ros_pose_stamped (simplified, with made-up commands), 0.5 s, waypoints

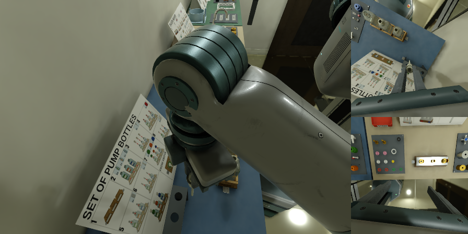R 439 -380 277, 0 0 -100, 0 -100 0, 128. L 475 617 309, 0 1 -100, -70 71 1, 20. Base. Camera 441 742 662, 28 -58 -77, -93 -36 -7
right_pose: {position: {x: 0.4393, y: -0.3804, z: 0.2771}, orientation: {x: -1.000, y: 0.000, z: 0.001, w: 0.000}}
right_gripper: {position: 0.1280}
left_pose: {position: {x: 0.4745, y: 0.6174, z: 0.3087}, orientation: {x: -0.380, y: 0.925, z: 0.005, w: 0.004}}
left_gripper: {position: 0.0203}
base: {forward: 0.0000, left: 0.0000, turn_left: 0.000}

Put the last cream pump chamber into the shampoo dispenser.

right_pose: {position: {x: 0.4395, y: -0.3809, z: 0.2769}, orientation: {x: -1.000, y: 0.000, z: 0.001, w: 0.001}}
left_pose: {position: {x: 0.4351, y: 0.4064, z: 0.3160}, orientation: {x: -0.380, y: 0.925, z: -0.001, w: -0.002}}
left_gripper: {position: 0.0002}
base: {forward: 0.0000, left: -0.0001, turn_left: 0.000}
